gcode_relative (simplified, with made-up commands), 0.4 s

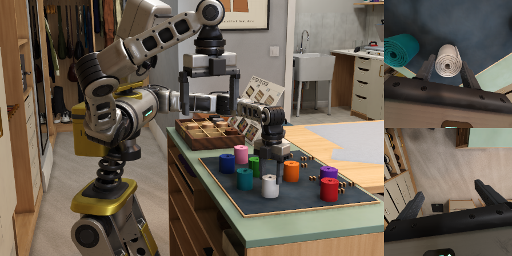R 378 -413 390, 0 0 -100, 81 59 0, 110. L 514 17 72, 0 1 -100, 83 -55 -1, 53. Base. Camera 532 -1431 602, -18 95 -24, 98 19 -1

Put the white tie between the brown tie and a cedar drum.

T2 G91 G1 X-9.7 Y30.5 Z61.2 A0.0 B0.0 C0.2 S50.7
